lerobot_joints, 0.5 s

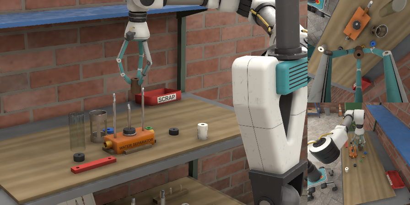R joints 120 40 -101 99 105 -91 62, 632 -186 214, 7 -2 -100, 99 -9 7, 27, tips 0 -20 198, 17 10 199, -18 10 199. Torso joints 287. Base. Camera -491 1066 637, 61 -74 -29, -77 -64 -1
{"j1.pos": 119.9, "j2.pos": 40.0, "j3.pos": -101.4, "j4.pos": 99.2, "j5.pos": 105.1, "j6.pos": -90.5, "j7.pos": 62.4, "grip.pos": 16, "thumb_x.pos": 0.0, "thumb_y.pos": -19.6, "thumb_z.pos": 198.2, "index_x.pos": 17.4, "index_y.pos": 10.2, "index_z.pos": 198.9, "middle_x.pos": -17.7, "middle_y.pos": 10.4, "middle_z.pos": 198.7, "t1.pos": 286.7, "forward.pos": 0.0, "left.pos": 0.0, "turn_left.pos": 0.0}

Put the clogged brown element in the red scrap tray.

{"j1.pos": 115.4, "j2.pos": 49.4, "j3.pos": -104.1, "j4.pos": 96.7, "j5.pos": 89.6, "j6.pos": -83.7, "j7.pos": 32.0, "grip.pos": 7, "thumb_x.pos": 0.0, "thumb_y.pos": -6.9, "thumb_z.pos": 194.4, "index_x.pos": -3.1, "index_y.pos": -1.7, "index_z.pos": 190.9, "middle_x.pos": 2.2, "middle_y.pos": 0.2, "middle_z.pos": 190.9, "t1.pos": 288.3, "forward.pos": 0.1, "left.pos": 0.0, "turn_left.pos": 0.0}
